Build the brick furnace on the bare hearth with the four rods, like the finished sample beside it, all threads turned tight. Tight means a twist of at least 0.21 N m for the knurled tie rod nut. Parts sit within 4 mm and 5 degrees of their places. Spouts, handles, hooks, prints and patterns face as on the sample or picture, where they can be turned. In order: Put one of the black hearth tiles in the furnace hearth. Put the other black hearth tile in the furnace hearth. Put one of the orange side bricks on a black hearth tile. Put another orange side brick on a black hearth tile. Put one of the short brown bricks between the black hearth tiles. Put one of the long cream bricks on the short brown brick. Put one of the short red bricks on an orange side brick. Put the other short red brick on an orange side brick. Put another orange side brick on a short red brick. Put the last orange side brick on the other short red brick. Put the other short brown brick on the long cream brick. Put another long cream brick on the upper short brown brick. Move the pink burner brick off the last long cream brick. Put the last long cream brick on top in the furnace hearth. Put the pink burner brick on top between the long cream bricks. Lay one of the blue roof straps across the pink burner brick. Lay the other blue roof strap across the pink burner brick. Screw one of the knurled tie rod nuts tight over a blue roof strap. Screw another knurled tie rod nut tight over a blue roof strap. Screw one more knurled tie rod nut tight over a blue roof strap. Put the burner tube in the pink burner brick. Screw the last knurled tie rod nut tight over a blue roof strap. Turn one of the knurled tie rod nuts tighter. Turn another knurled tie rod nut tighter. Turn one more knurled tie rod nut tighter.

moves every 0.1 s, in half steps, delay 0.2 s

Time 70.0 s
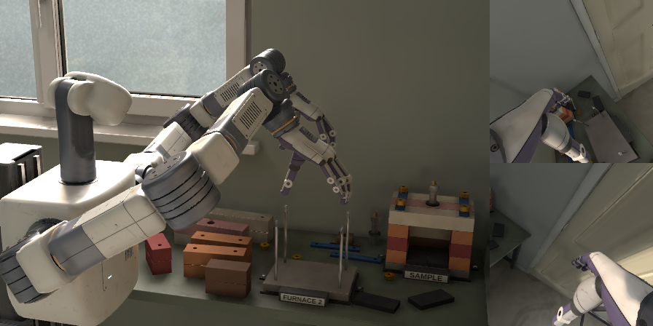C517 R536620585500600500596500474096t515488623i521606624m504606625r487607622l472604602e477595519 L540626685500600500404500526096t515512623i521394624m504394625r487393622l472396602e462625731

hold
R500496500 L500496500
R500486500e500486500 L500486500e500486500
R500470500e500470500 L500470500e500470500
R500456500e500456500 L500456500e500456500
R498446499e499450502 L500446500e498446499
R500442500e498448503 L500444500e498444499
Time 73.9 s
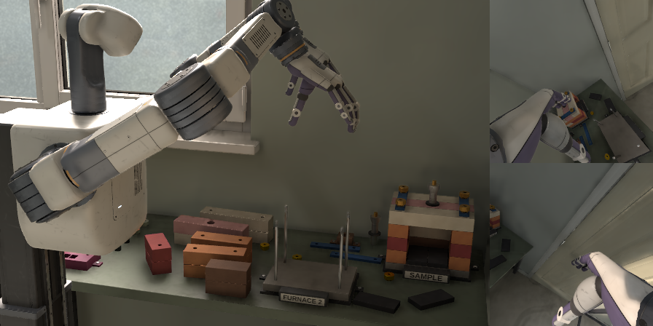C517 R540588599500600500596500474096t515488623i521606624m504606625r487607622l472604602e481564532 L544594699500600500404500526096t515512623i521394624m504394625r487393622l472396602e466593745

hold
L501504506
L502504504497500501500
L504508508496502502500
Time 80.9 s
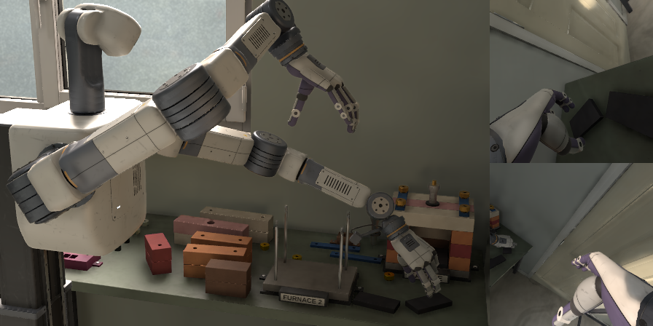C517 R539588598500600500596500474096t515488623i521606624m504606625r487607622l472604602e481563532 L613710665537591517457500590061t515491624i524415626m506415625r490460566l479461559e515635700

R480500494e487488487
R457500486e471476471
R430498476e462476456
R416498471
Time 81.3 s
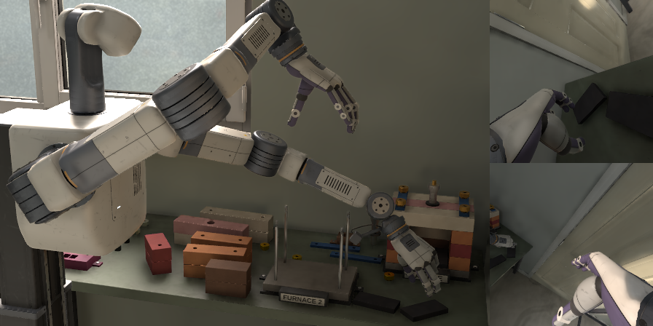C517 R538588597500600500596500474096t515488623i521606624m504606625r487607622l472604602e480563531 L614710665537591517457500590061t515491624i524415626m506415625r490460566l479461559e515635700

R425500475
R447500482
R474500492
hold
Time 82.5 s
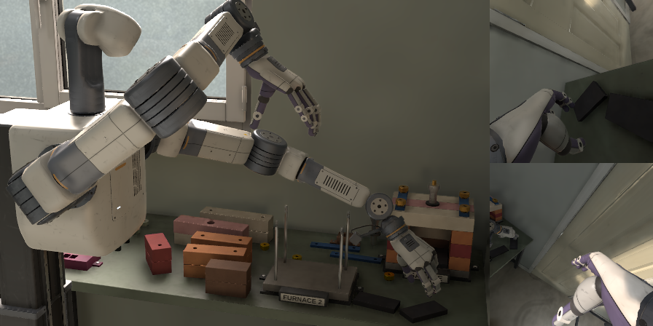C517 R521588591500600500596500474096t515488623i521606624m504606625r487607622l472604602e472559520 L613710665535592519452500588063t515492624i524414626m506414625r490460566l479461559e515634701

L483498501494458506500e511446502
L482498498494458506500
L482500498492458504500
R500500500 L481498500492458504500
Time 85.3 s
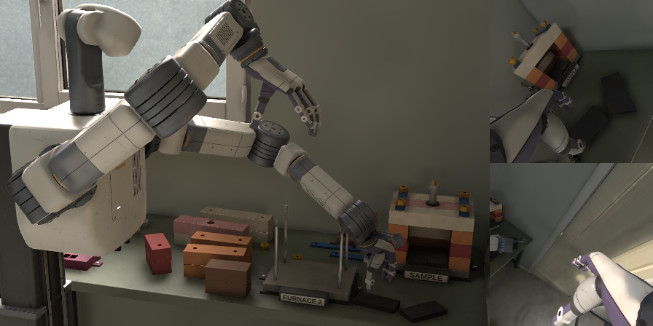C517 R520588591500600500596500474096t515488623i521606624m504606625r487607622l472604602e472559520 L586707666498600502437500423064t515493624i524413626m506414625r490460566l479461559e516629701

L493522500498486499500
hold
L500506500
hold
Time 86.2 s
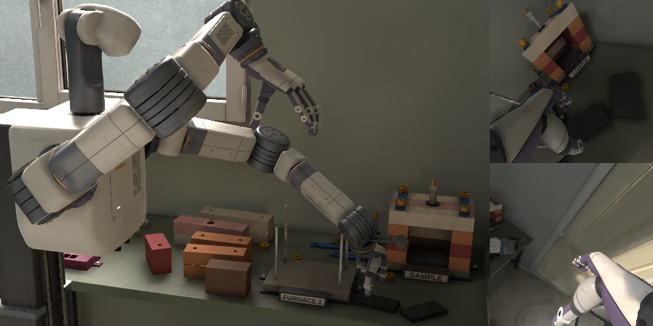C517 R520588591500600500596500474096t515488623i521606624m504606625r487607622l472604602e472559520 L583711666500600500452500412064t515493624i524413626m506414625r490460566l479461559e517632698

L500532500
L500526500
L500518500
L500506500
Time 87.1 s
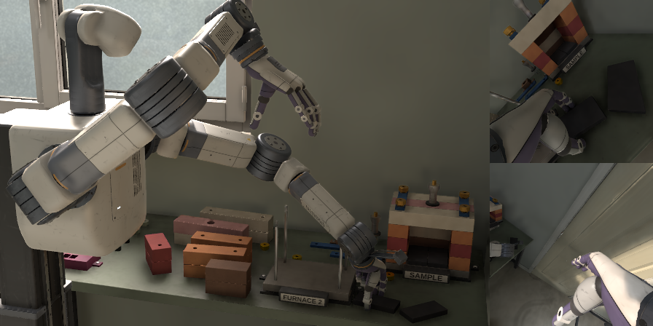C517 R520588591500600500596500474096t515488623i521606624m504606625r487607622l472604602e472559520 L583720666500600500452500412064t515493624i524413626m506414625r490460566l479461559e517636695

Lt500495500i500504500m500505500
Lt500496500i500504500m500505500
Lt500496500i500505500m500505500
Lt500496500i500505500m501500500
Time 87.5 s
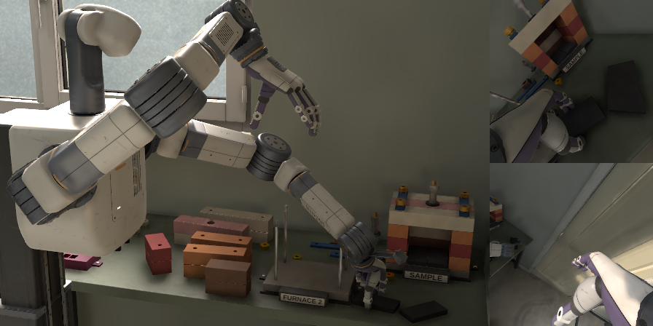C517 R520588591500600500596500474096t515488623i521606624m504606625r487607622l472604602e472559520 L583720666500600500452500412055t515488624i524417626m506419625r490460566l479461559e517636695

Lt500501500i500505500m500499500
Lt500493499i500503499m500504499r500500499
Lt501476496i499511498m499513497r500500497l500500498
Lt503462489i498518496m499519494
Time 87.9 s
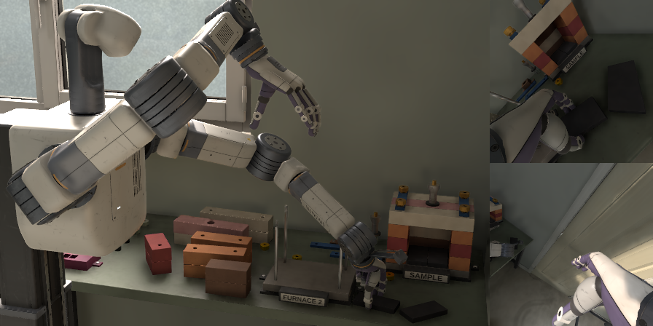C517 R520588591500600500596500474096t515488623i521606624m504606625r487607622l472604602e472559520 L583720666500600500452500412051t515487624i524421626m506420625r490460566l479461559e517635695

L500488500t504459487i498520496m500520494r500500497l501500497
L500468500t504459487i498522496m500521494r500500497
L502446501r500500497l501499498
L499434502i498522495r500500497l501499498
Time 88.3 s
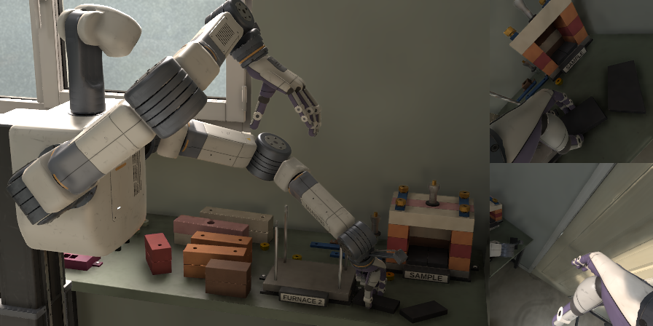C517 R521588591500600500596500474096t515488623i521606624m504606625r487607622l472604602e472559520 L583719666500600500452500412047t515484624i524422625m506422625r490460563l479461557e517635695

L497422501500502500500t504459486r500500497l500500498
L494414501500504500500l500500498e496456531
L491406503500508500500r500499497l500500498e493450536
L486394507500512500500e489446543
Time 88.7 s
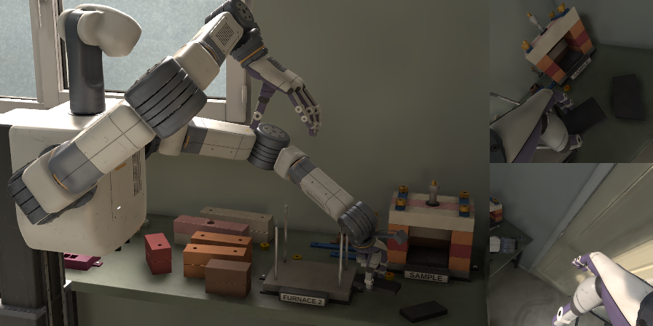C517 R521588591500600500596500474096t515488623i521606624m504606625r487607622l472604602e472559520 L583705666500600500451500413047t515484624i524423625m506423625r490460560l479460554e517630700

L483382511500514500500m499521493l500499498
L481380511500516500500
L481378511500516500500r499499499
L482380510500516500500e476452540
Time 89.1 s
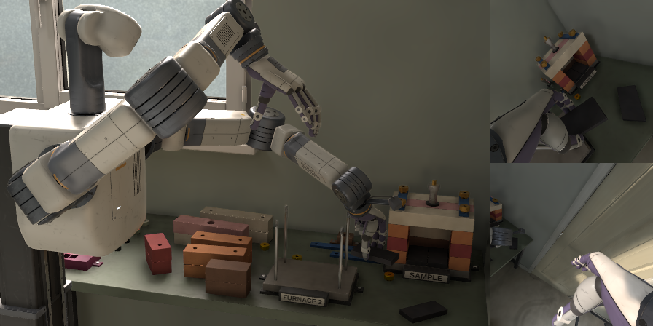C517 R521588591500600500596500474096t515488623i521606624m504606625r487607622l472604602e472559520 L581684667500600500444500417046t515484624i524423625m506423625r490459557l479459552e514620708

L479382510499518502500e475452538
L474386514499524502500r500498499l500499500e469456540
L466406519500530500500e458466549
L459434523500536500500
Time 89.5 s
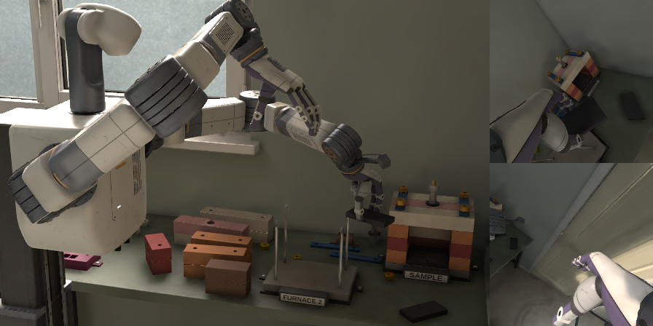C517 R521588591500600500596500474096t515488623i521606624m504606625r487607622l472604602e472559520 L576660670500600500435500424046t515484624i524423625m506423625r490459556l478459551e510610716

L452472526500538500500
L452502526500540500500
L452528526500540500500
L455544525499540502500
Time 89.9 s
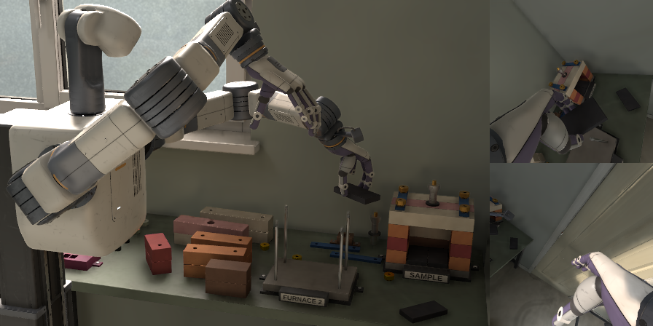C517 R520588591500600500596500474096t515488623i521606624m504606625r487607622l472604602e472559520 L568649674501600500418500443046t515484624i524423625m506423625r490457556l478458551e500606727

L454552527499542502500
L452554526500540500500
L452558526500540500500
L452566526500540500500
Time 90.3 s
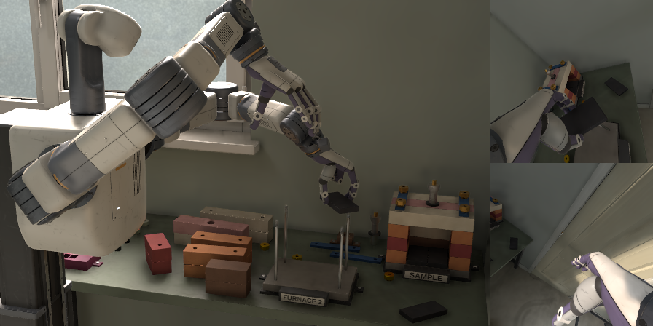C517 R521588591500600500596500474096t515488623i521606624m504606625r487607622l472604602e472559520 L559658679500600500405500468046t515484624i524423625m506423625r490457556l478458551e486609737

L455578525500540500500
L455590525500540500500
L456600524500538500500
L460608521499534502500
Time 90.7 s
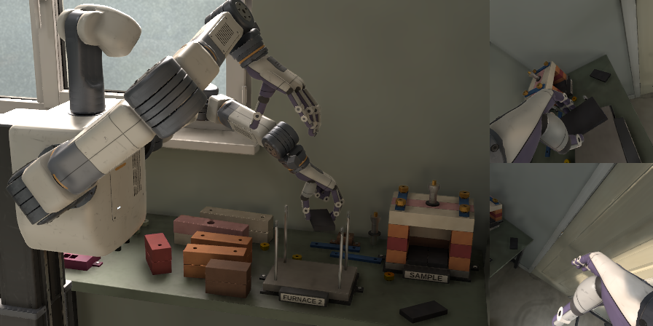C517 R520588591500600500596500474096t515488623i521606624m504606625r487607622l472604602e472559520 L549673685500600501400500496046t515484624i524423625m506423625r490457556l478458551e471610744

L464610519499530502500
L467608517500528500500
L474594514498524499500
L484568506498514499500
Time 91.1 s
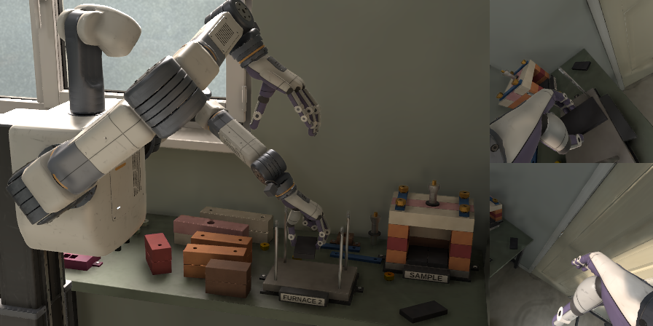C517 R520588591500600500596500474096t515488623i521606624m504606625r487607622l472604602e472559520 L541694689499600501402499519046t515484624i524423625m506423625r490457556l478458551e464610746

L493542503
L498516499500502500500
hold
hold
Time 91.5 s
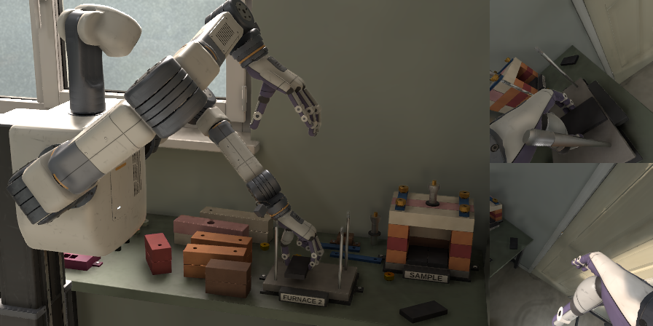C517 R521588592500600500596500474096t515488623i521606624m504606625r487607622l472604602e472559520 L539707690500600500404500528046t515484624i524423625m506423625r490457556l478458551e467611746

hold
hold
L502504501497498501500
L502508501496498502500
L502512501
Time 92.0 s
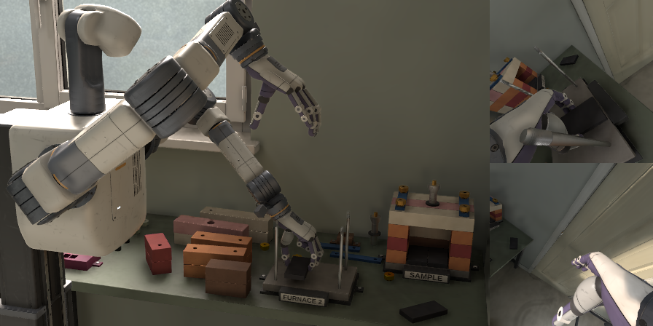C517 R521588591500600500596500474096t515488623i521606624m504606625r487607622l472604602e472559520 L539707690500600500404500528046t515484624i524423625m506423625r490457556l478458551e467612746

L501512498
L501514498t505459486
L500514500
L500514500
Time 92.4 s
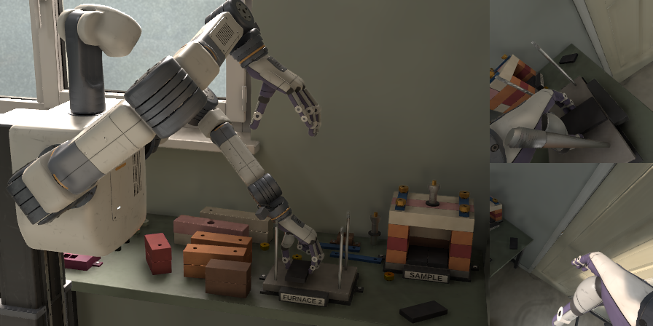C517 R521588591500600500596500474096t515488623i521606624m504606625r487607622l472604602e472559520 L539710690499600499404499527046t515484624i524423625m506423625r490457556l478458551e468612745

L500514500
hold
hold
hold
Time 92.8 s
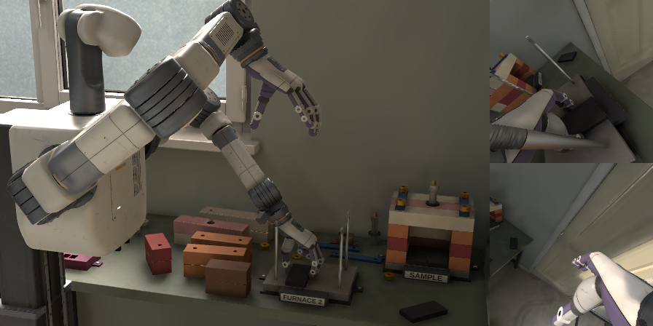C517 R521588591500600500596500474096t515488623i521606624m504606625r487607622l472604602e472559520 L539713690499600499404499527046t516484624i524423625m506423625r490457556l478458551e470613745

L500500500t502478495i499511498m500511497
Lt499500500i500501500m500501500
Lt500502500i500498500m500498500
Lt500503500i500496500m500496500
Lt500510499i500489500m500489500r500501502l500501501
Lt500510499i500490500m500489500r500503503l501502505
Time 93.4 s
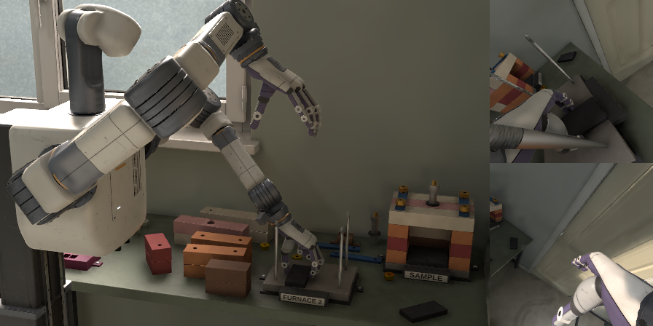C517 R520588591500600500596500474096t515488623i521606624m504606625r487607622l472604602e472559520 L539713690499600499404499527049t516487624i524422626m506422625r490457556l478458551e470613745

Lt500505500i500496500m500495500r500501505l500501503
Lr500501503l501502504
L500498500t500497501m500502500r500500502l501502503
Lr500500502
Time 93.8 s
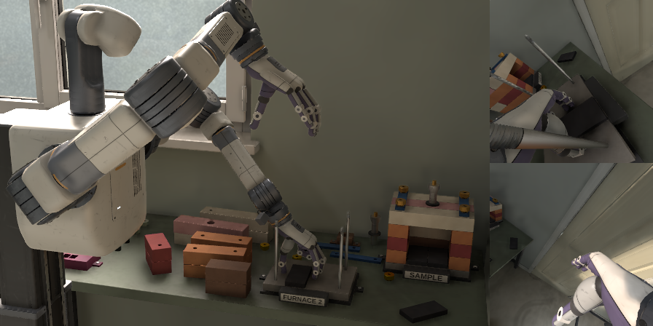C517 R520588591500600500596500474096t515488623i521606624m504606625r487607622l472604602e472559520 L539713690499600499404499527070t516496624i524412626m506411625r490459559l478460555e470613745

L500486500r500500502l500500502
L500468500r500500502
L500440500r500500502l500500501
L498412499r500500502l501500502
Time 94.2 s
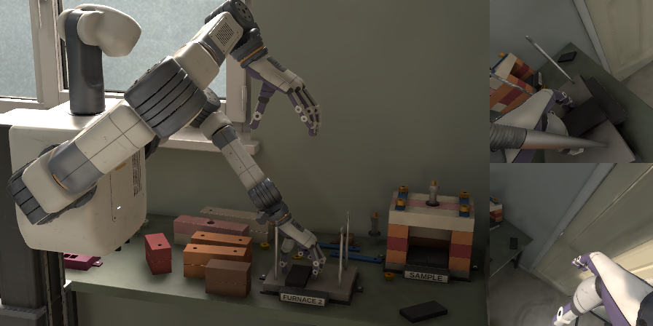C517 R521588591500600500596500474096t515488623i521606624m504606625r487607622l472604602e472559520 L539712690499600499404499527065t516493625i524413626m506413625r490459562l479462558e470613745

L498390499r500500502
Re502500501 L498384499r500500502e444484513
L500384500e447492511
L500382500
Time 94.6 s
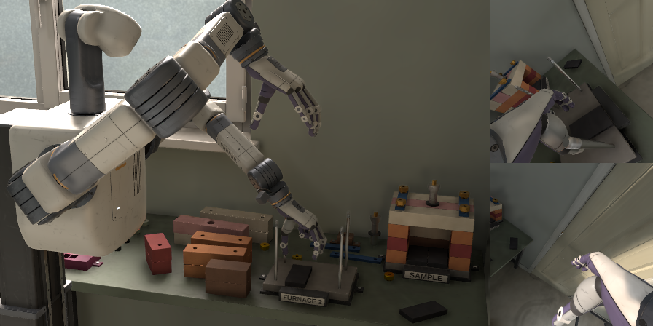C517 R521588591500600500596500474096t515488623i521606624m504606625r487607622l472604602e472559520 L539696690499600499404499527065t516493625i524413626m506413625r490459565l479462560e462609747

L500384500
L500384500
L500382500
L500382500
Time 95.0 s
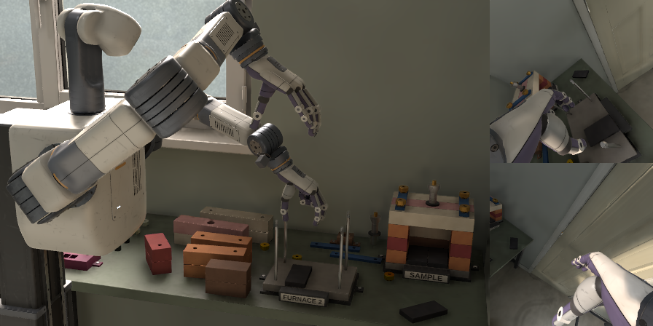C517 R520588591500600500596500474096t515488623i521606624m504606625r487607622l472604602e472559520 L539672690499600499404499527065t516493625i524413626m506413625r490459566l479461560e452607749

L502386501
L503392499e517508499
L503404499e521508497
L501430498e518504498
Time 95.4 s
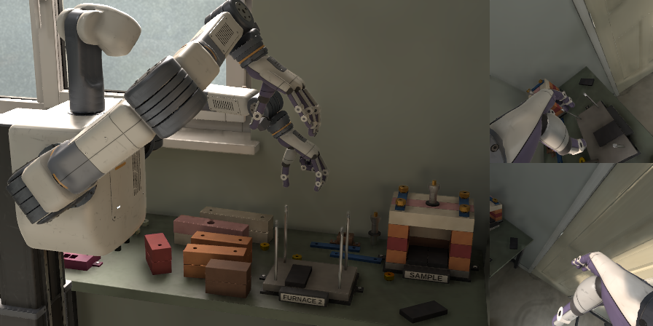C517 R520588591500600500596500474096t515488623i521606624m504606625r487607622l472604602e472559520 L539652690499600499404499527065t516493625i524413626m506413625r490459566l479461560e451607749

L500458500e513500499
hold
hold
hold
